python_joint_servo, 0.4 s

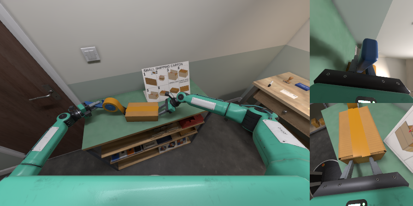R joints 62 33 -86 82 107 -45 -58, 622 -40 56, 1 71 -71, 100 -2 -1, 50. L joints 3 46 -5 85 128 -39 -6, 638 418 116, 77 -63 -13, 0 -21 98, 22. Torso joints 752. Base. Head 0 48. Camera 135 2 691, 67 0 -75, 0 -100 0
right.servo_j([1.086, 0.584, -1.499, 1.438, 1.861, -0.779, -1.017])
right.gripper.move(0.050)
left.servo_j([0.061, 0.799, -0.092, 1.489, 2.239, -0.682, -0.098])
left.gripper.move(0.022)
torso.move(0.752)
base.move(0.000, 0.000, 0.000)
head.move(0.000, 0.838)

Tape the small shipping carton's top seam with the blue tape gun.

right.servo_j([1.084, 0.581, -1.499, 1.439, 1.861, -0.774, -1.016])
left.servo_j([0.064, 0.862, -0.140, 1.574, 2.174, -0.597, -0.025])
left.gripper.move(0.000)
